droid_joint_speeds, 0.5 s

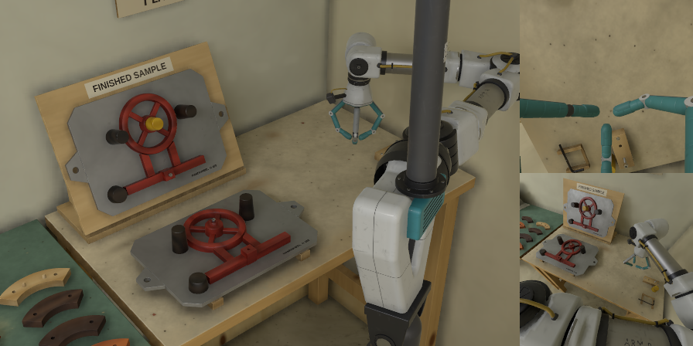R joints 82 103 -78 124 93 -90 88, 349 -554 91, 1 0 -100, 39 -92 0, 22, tips 0 -17 167, 15 9 167, -15 9 167. Torso joints 334. Base. Camera -320 1039 1141, 44 -71 -55, -86 -51 -2

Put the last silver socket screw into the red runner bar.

[-0.01, 0.14, -0.15, -0.52, -0.02, 0.13, -0.72, 0.88, 0.000, 0.000, 0.000, 0.000, 0.000, 0.000, 0.000, 0.000, 0.000, -0.001, 0.000, 0.000, 0.000]
